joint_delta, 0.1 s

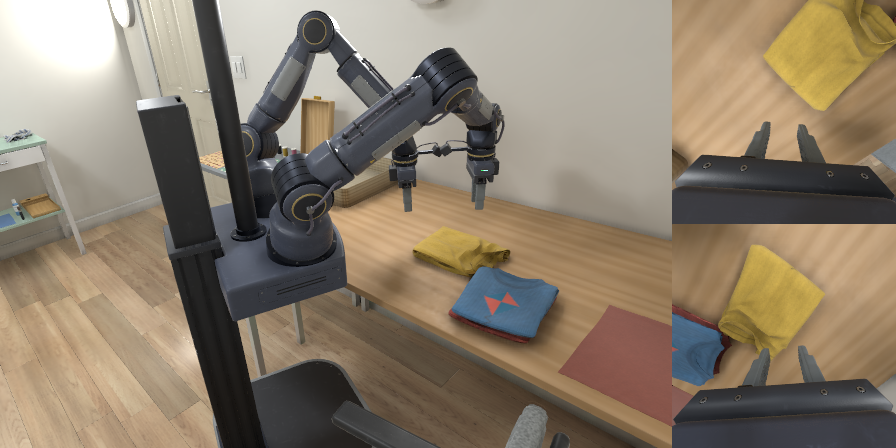R joints 7 52 26 79 -45 65 -117, 558 -143 927, 0 0 -100, 47 88 0, 40. L joints -42 49 -11 101 -17 41 19, 417 -24 912, 5 2 -100, -47 -88 -4, 38. Torso joints 548. Base. Camera -183 -1006 1423, 32 84 -44, 91 -40 -8

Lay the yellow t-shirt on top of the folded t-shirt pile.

R491522509513478485448500 L469531478493528479589500
